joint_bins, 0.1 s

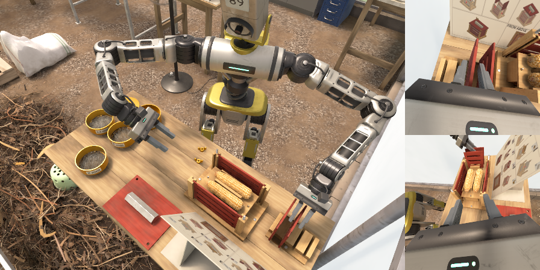R joints 92 72 -90 107 -43 59 -61, 425 -177 290, 8 82 -57, 100 -10 0, 48. L joints 57 73 -74 106 -114 34 15, 520 299 130, 64 -30 -71, -42 -91 0, 26. Torso joints 441. Base. Camera 916 61 1012, -60 -14 -79, -25 97 1

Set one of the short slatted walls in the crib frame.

128 128 128 128 128 128 128 112 128 128 128 128 128 128 128 0 128 128 128 128
